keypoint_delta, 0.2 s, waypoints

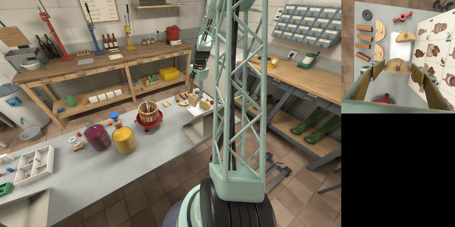R 198 614 851, 1 100 1, 49 1 -87, 100. Camera 1588, 0 70 72, 100 0 0

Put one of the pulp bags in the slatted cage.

R462462487508500487487500509
